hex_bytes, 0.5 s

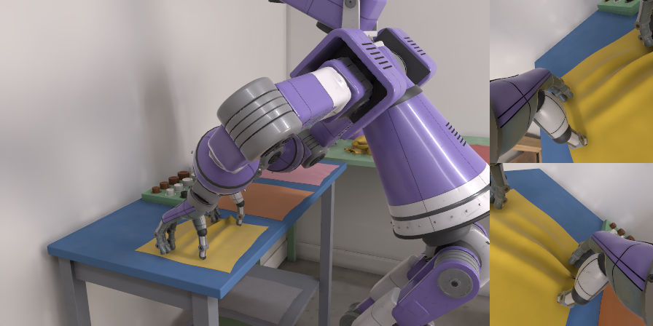R -59 466 1111, 0 100 0, -92 0 40, 56, tips 15 11 125, 21 82 126, 4 83 125, -12 83 122. L -142 467 942, 0 100 0, 88 0 -48, 71, tips 15 -4 124, 21 -90 126, 4 -90 125, -12 -91 122. Base. Camera 484, -1 27 96, 100 2 0

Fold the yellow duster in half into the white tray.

7FD7FF8418008008006B48008008008008008008008008008008008008027FE8388008008003DA7FD810800800800800800800800800800800800800800
